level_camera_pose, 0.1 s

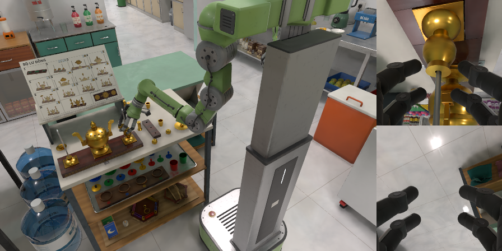R 488 668 1460, -3 97 24, -99 0 -13, 45, tips 18 -31 147, 18 31 147, -18 30 147, -18 -31 147. L -352 786 1016, -55 82 -16, 32 3 -95, 40, tips 19 28 146, 18 -28 147, -18 -23 145, -18 22 145. Base. Camera 901, -2 61 79, 100 3 0
R622667615497597524401500487045t500500500i500500500m500500500r500500500 L412697504445582484532503405040t500500500i500500500m500500500r500500500 B500500500

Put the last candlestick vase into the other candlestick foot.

R622667615497597524401500487046 L412697504445582484532503405041t500501500i500499500m500496501r500505501
